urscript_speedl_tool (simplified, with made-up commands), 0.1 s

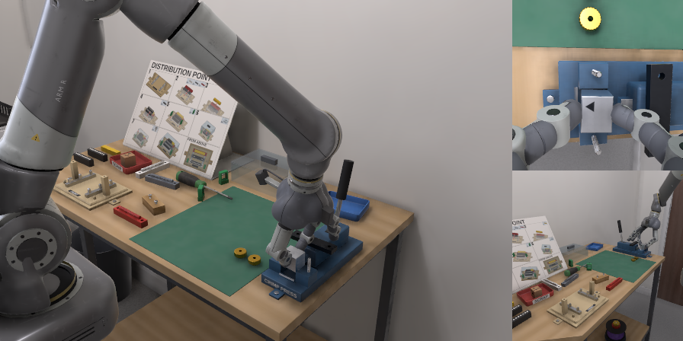R 76 557 828, -5 96 26, 67 -16 73, 24, tips 0 -26 176, 30 96 176, 0 22 178, -30 96 176. Camera 637, 0 42 91, 100 0 0

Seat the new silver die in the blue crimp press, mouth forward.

speedl(in_tool([-0.008, -0.007, 0.024, -0.06, -0.03, -0.03]), a=5)
rq_move(239)
set_thumb([0.000, 0.000, 0.000])
set_index([0.000, 0.000, 0.000])
set_middle([0.000, 0.000, 0.000])
set_ring([0.000, 0.000, 0.000])
